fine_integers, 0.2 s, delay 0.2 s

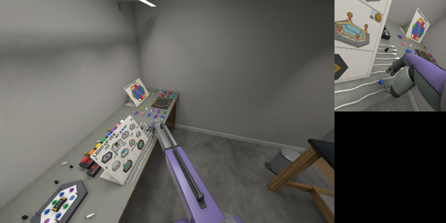R 816 134 925, 0 1 -100, 95 31 0, 28, tips 15 26 122, 24 69 123, 6 69 123, -9 32 78, -18 32 70. Base. Camera 43 153 1703, 80 -17 -57, -21 -98 0
81623,13408,92494,-18489,-25344,-65,2752,1501,2629,12195,2400,6856,12337,633,6905,12290,-872,3157,7849,-1817,3214,6997,0,0,0

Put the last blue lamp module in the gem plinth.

81932,13450,91057,-18529,-25372,-122,2751,1512,2622,12195,2363,6785,12296,633,6909,12288,-921,3146,7800,-1799,3214,7021,0,-17,-2
